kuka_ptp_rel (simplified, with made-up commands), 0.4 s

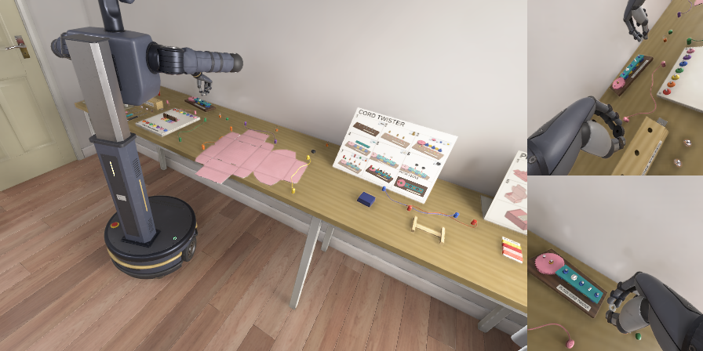R joints 82 39 -99 111 42 -87 104, 542 -163 127, 0 0 -100, 90 -45 0, 10, tips 15 33 124, 24 57 125, 7 58 125, -10 41 63, -22 40 57. L joints 69 57 -82 110 70 -48 10, 520 170 133, 1 0 -100, -70 71 -1, 19, tips 15 -30 125, 24 -63 125, 6 -64 126, -9 -41 62, -21 -39 57. Torso joints 725. Base. Camera -1022 -818 723, 80 12 -59, 20 -98 8

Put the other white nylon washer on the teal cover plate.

R: PTP_REL {A1 -3.26, A2 -9.28, A3 -0.75, A4 -17.14, A5 -0.96, A6 4.86, A7 -0.84}
R: GRIP(6.4)
L: PTP_REL {A1 0.03, A2 -0.05, A3 -0.01, A4 0.23, A5 -0.30, A6 -0.13, A7 0.35}
L: GRIP(3.9)
SET_base({forward 0.0, left 0.0, turn_left -0.05})
